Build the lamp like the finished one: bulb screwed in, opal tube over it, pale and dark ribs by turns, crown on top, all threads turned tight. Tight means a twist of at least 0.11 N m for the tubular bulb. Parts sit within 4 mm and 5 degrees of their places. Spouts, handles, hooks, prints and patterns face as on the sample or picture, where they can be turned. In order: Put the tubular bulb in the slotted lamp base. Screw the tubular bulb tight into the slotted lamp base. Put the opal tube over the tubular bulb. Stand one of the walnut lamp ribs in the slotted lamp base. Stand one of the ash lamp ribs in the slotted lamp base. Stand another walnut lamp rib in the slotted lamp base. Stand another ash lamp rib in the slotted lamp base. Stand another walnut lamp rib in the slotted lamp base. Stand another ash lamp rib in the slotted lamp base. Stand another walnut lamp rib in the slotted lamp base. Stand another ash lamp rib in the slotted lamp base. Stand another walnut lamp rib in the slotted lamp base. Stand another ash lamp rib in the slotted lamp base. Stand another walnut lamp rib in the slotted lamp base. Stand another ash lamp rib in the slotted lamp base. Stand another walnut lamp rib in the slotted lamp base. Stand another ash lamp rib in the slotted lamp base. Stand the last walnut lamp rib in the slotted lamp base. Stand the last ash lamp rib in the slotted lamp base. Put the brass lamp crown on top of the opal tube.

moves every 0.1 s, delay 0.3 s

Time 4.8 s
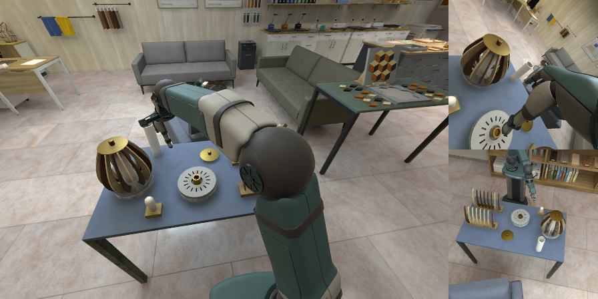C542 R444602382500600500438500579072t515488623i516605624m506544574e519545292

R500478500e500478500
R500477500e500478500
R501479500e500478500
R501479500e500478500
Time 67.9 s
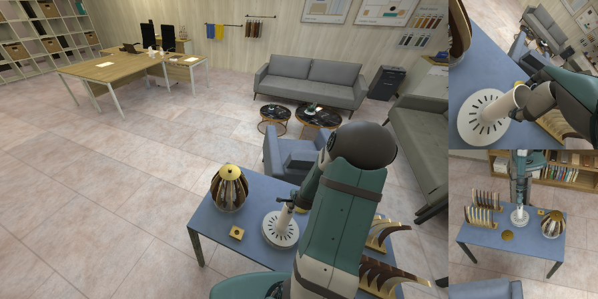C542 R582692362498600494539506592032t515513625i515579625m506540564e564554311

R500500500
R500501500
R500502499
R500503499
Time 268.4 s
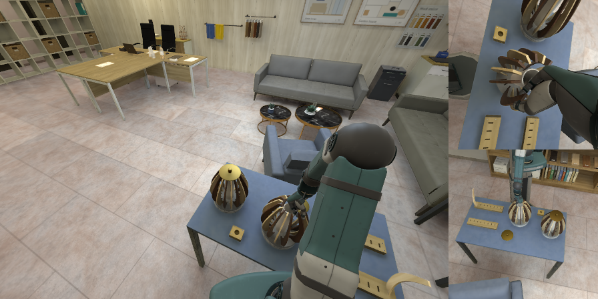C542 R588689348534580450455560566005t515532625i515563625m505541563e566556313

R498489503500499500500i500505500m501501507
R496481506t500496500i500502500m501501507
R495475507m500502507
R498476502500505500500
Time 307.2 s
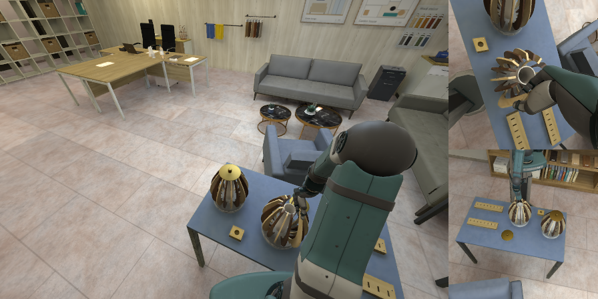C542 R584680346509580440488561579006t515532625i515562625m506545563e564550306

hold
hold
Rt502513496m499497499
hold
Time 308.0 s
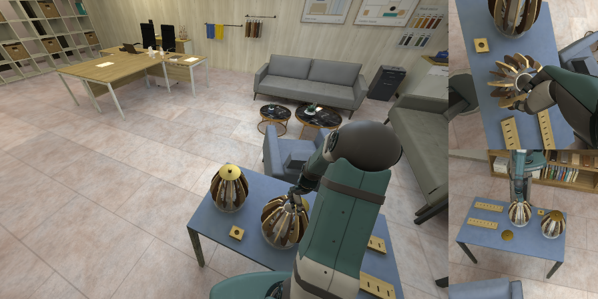C542 R583681349512580441484560578005t516532625i515561625m506543562e563552309

hold
hold
hold
hold
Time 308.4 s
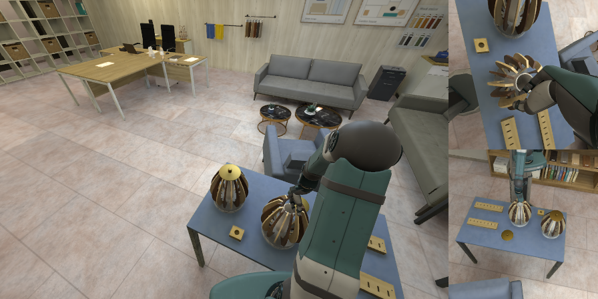C542 R583681349512580441484560578004t516532625i515561625m506541563e563552309

hold
hold
hold
R500502500500499500500
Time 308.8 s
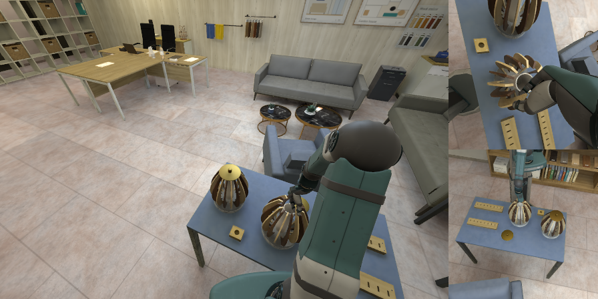C542 R583681349512580441484560578004t516532625i515561625m506541563e563552309

R500503500
R500504500
R499504500
R499504500500499500500
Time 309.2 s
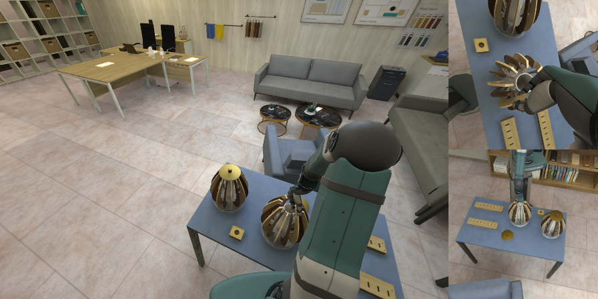C542 R583682349512580441484560578004t516532625i515561625m506541563e564552309

R499504500
R500504500
R500503501
R500502502
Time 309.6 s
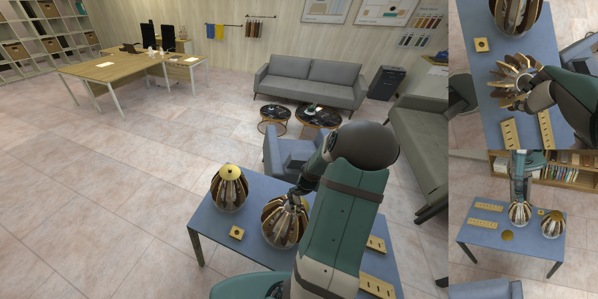C542 R583683349513580441483560578004t516532625i515561625m506541563e564553310

R499502502
R499502501
R500502501
R500502500
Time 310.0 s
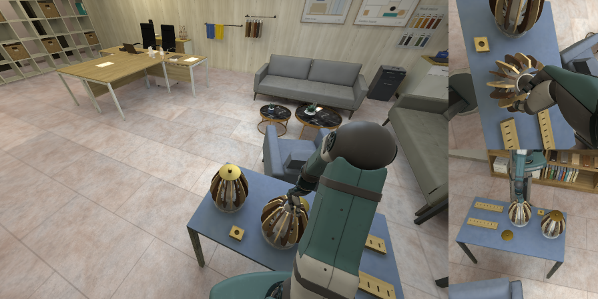C542 R582685350513580441483560578004t516532625i515561625m506541563e564554311

R500502498
R501502496
R501502495
R501502494
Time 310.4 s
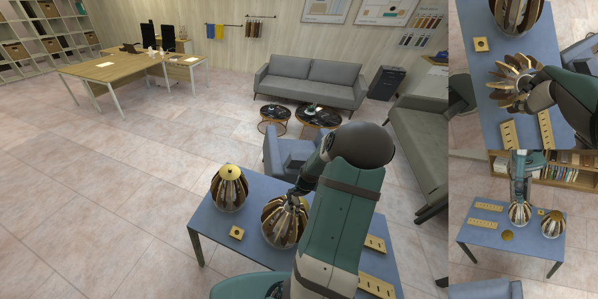C542 R582686350513580441483560578004t516532625i515561625m506541563e564554312

R501502494
R501503495
R501503495
R501504496499501500500
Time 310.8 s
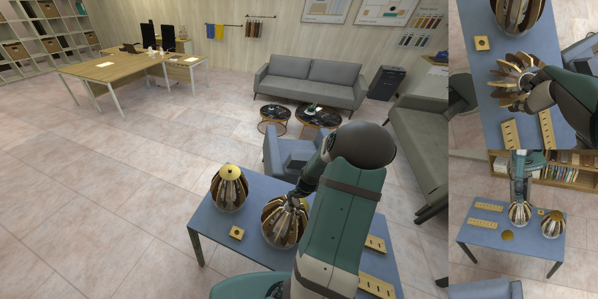C542 R583687348513580441483560578004t516532625i515561625m506541563e565554312

R502504497
R501504498500501500500
hold
hold
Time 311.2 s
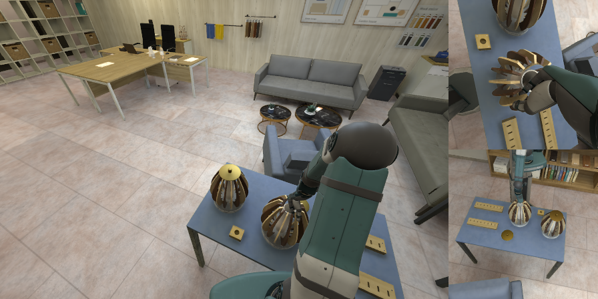C542 R583688346513580441483560578004t516532625i515561625m506541563e565554311

hold
R501498500
R501497500
R500496500
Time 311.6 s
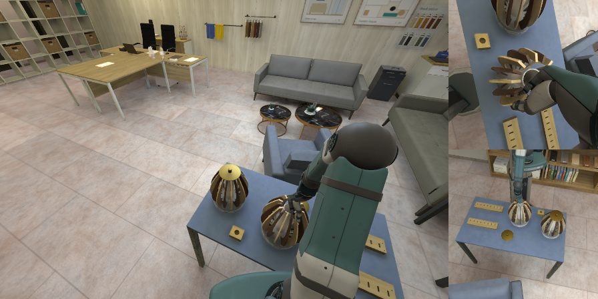C542 R583689346512580441484560578004t516532625i515561625m506541563e566555312

R499497500
R500498500
hold
hold
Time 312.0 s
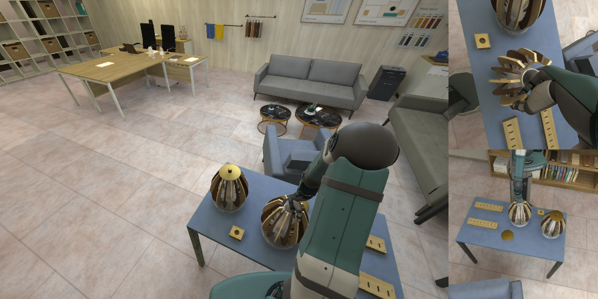C542 R583688346512580441484560578004t516532625i515561625m506541563e566554311

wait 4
R500496500
R500492499
R501485496499502500500
R502480493499506500500
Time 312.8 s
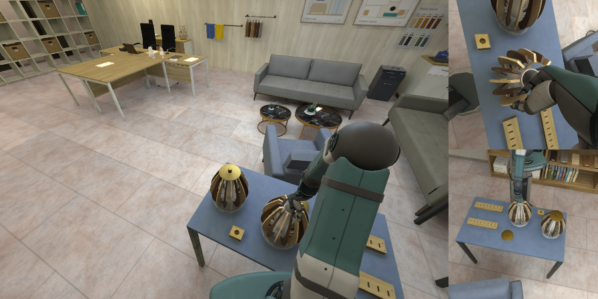C542 R583688346512580441484560578004t516532625i515561625m506541563e565554311

R505477487500511500500
R509479481500516500500
R513485473500523500500
R516491466499530500500
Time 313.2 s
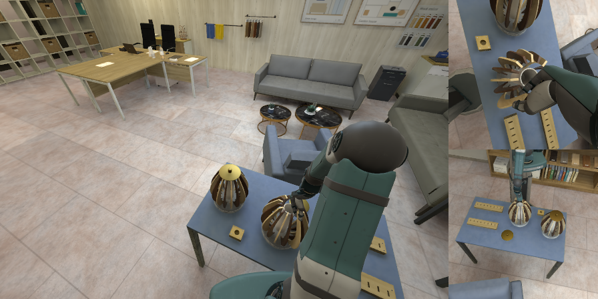C542 R584682344510580440487560579004t516532625i515561625m506541563e564551307

R518496460499535500500
R520499456500540500500
R521500455500542500500
R522500455500543500500
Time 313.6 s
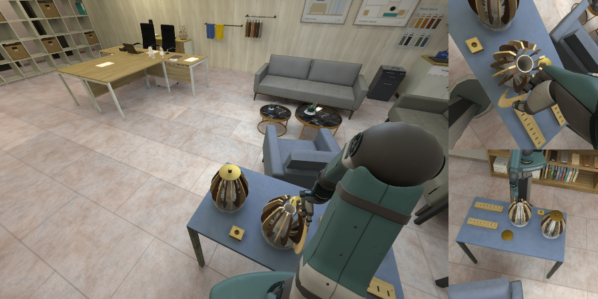C542 R588675334491580441513560579004t516532625i515561625m506541563e565545296

R523500457500544500500
R525500458500545500500
R525500460500544500500
R525500462500543500500
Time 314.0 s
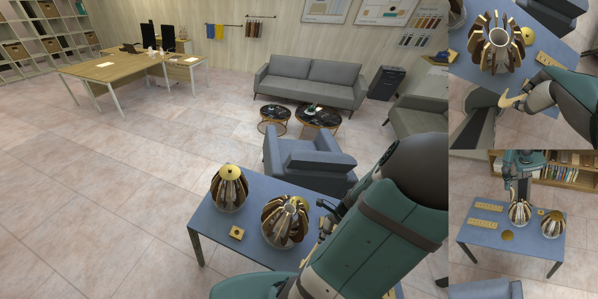C542 R595675316459580456555560558004t516532625i515561625m506541563e568542286

R527500466500542500500
R528500468500541500500
R529500471500540500500
R530500474500538500500
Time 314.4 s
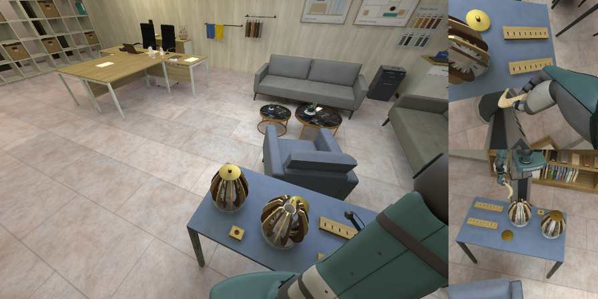C542 R605675300441580490579560513004t516532625i515561625m506541563e572541276

R531500478500535499500
R533500482500534499500
R534500485500532500500
R535501488500530500500
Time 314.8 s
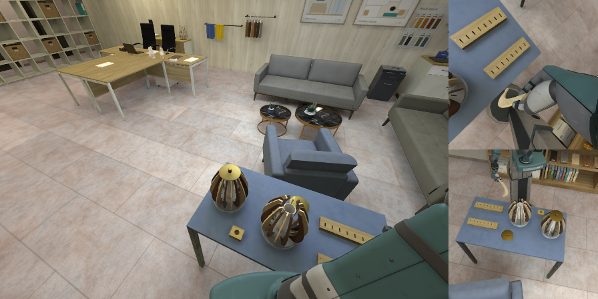C542 R617675289445580525573561467004t516532625i515561625m506541563e576542270

R537501491500529500500
R538500494500528500500
R540500497500526499500
R541500499500525499500
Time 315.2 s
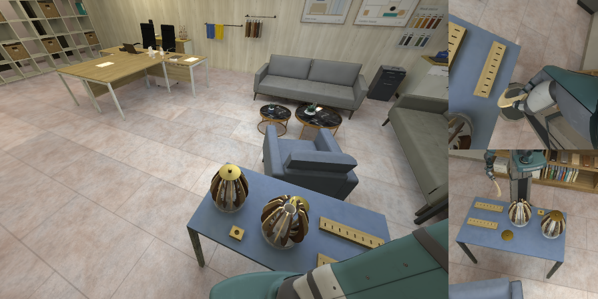C542 R632675283462580547550560438004t516532625i515561625m506541563e582545267

R542500502500525500500
R543500504500525500500
R544503506500524499500
R544507507500523499500
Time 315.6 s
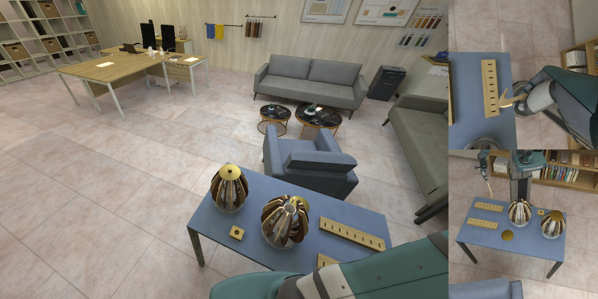C542 R649675282483580558522560423004t516532625i515561625m506541563e590549267

R541513508500521500500
R537518508500519500500
R530523507500515499500
R523525505500511499500
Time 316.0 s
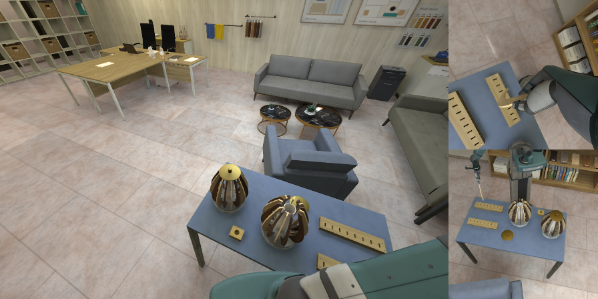C542 R668676284504580560494560420004t516532625i515561625m506541563e600557268

R515523503500508499500
R509519502500505499500
R504513501
R501507500
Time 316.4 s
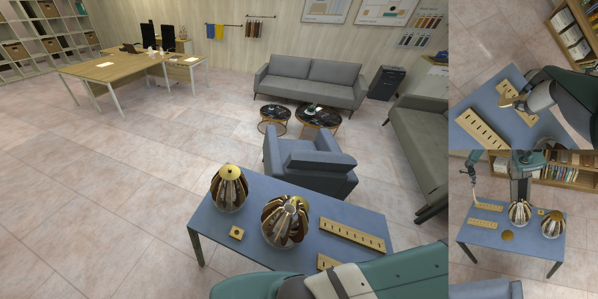C542 R682686287517580558477560423004t516532625i515561625m506541563e610568271

R499504499
hold
hold
R499503501
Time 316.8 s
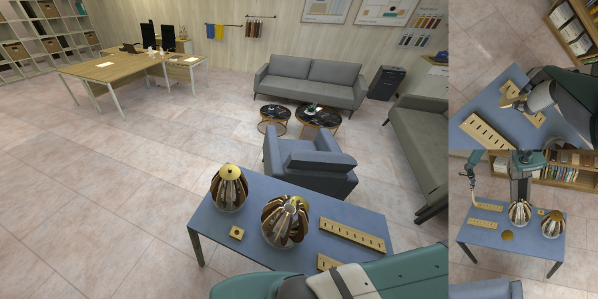C542 R685691287520580557474560425005t516531625i516560625m506541563e613573272

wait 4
R498503499
R498505498500501501500
R498507497
R497507496500501501500
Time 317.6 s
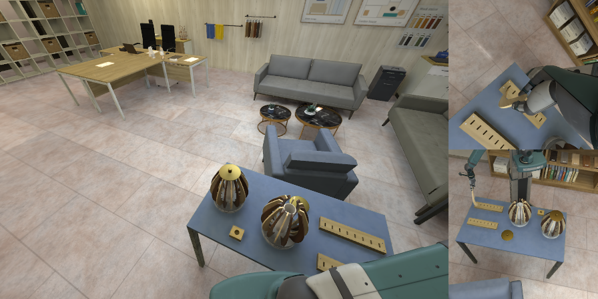C542 R685691287521580557474560425005t516530625i516559625m506541563e614573272

R497508496500502500500
R498506497i502489496
R497506497500501500500
R497506497500501501500
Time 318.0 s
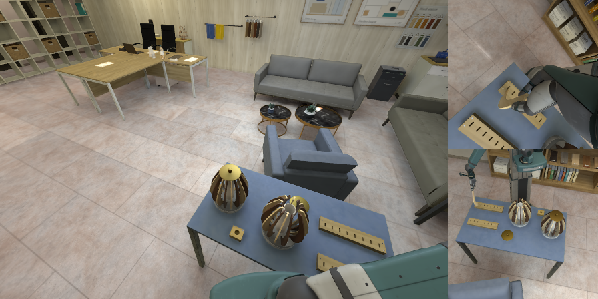C542 R685693286521580556472560425006t516529625i516558625m506541563e614573271

R498506497t501513497
R499505499i502488496
R498504499
R498503499
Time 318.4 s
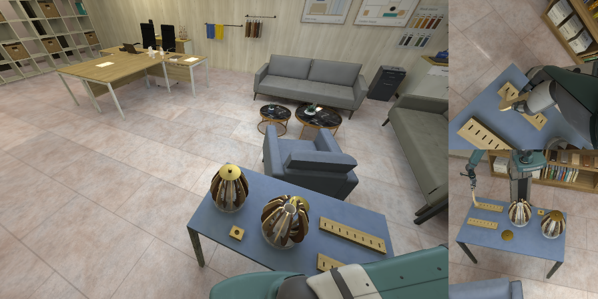C542 R684694284523580556471560426006t516529625i516559625m506541563e614574270

R498503499
R498503499
R498504499
R499505500
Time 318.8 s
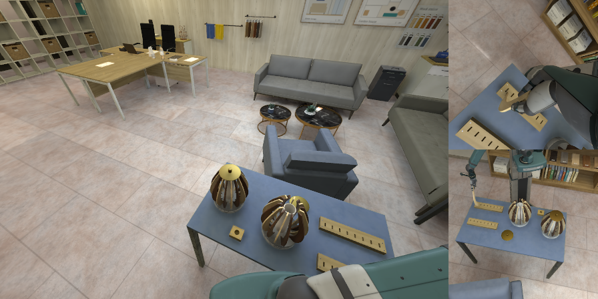C542 R684695284523580556470560426007t516527626i516557624m506541563e615574270

R500505501
R501504504500501500500
R501504506
R501504506
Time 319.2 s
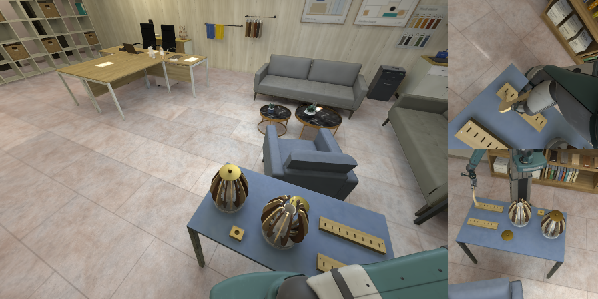C542 R683696283523580556470560426007t516527626i516557624m506541563e615574270

R501503506
R502503506500500501500
R501504506500501501500
R501505506500502500500
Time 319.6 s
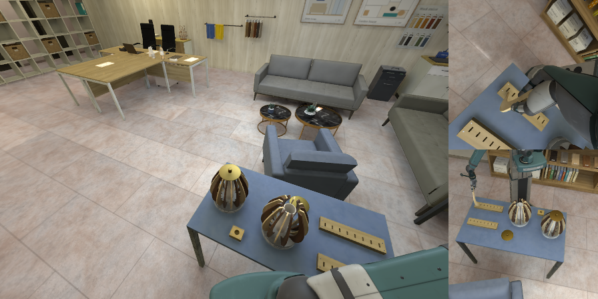C542 R684697285524580556470560426008t516526626i516557624m506541563e615575271

R500506506500502500500
R500507505500502501500
R499508504
R500500500500500500500
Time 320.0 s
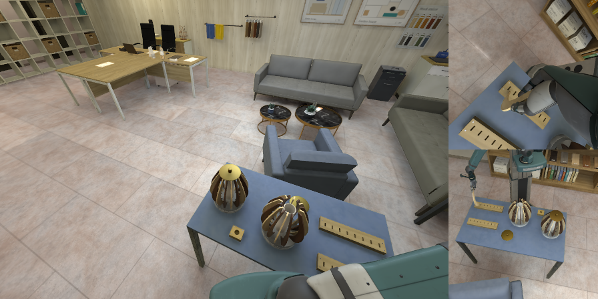C542 R685697287524580555468560427008t516526626i516557624m506541563e616576272

hold
hold
hold
hold
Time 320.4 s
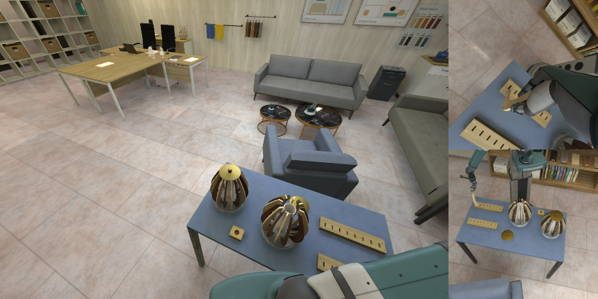C542 R685698288525580555467560427009t516525626i516557624m506541563e616577273

hold
hold
R500501500
R500502501
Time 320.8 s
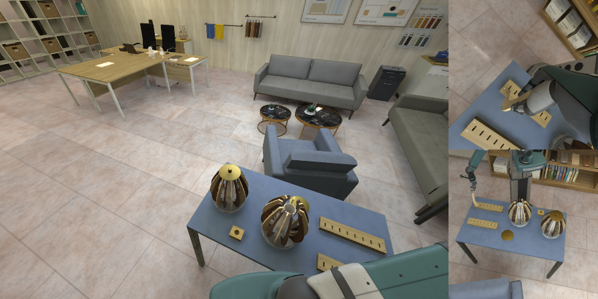C542 R685698288525580555467560427009t516526626i516558625m506541563e616577272

R499504502
R499505503
R500500500
hold
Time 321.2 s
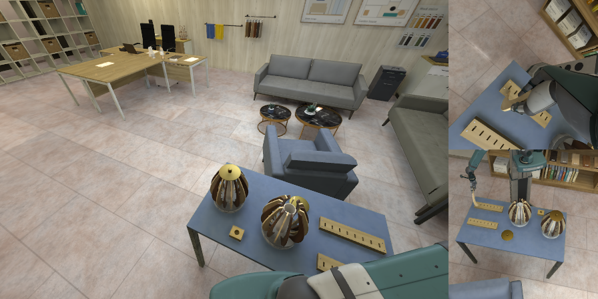C542 R685698288525580555467560427009t516526626i516558625m506541563e616577273

hold
hold
hold
hold
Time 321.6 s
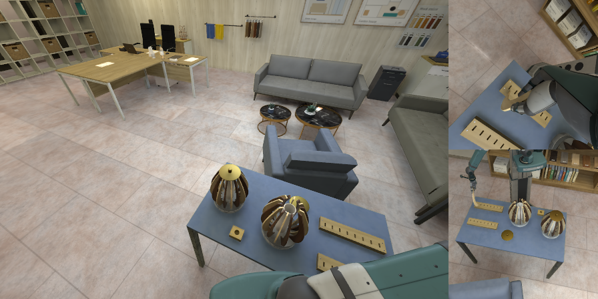C542 R685698288525580555467560427009t516526626i516558625m506541563e616577273

hold
R500500499
R500498500
R500496500
R500494500
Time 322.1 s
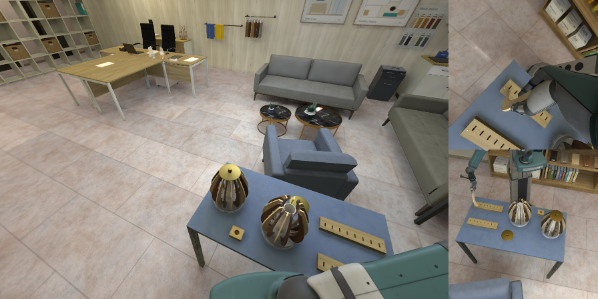C542 R685698288525580555467560427009t516526626i516558625m506541563e616577273

R499495500
R500496500
R500498500
hold
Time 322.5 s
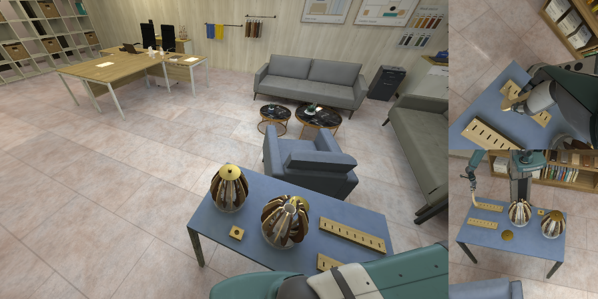C542 R685697288525580555467560427009t516526626i516558625m506541563e615576272

hold
hold
hold
hold
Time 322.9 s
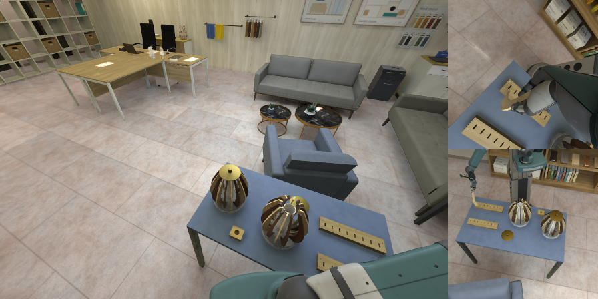C542 R685696288525580555467560427009t516526626i516558625m506541563e615575272

R500500499
R500501497500501500500
R500501495500502500500
R499501494500502500500
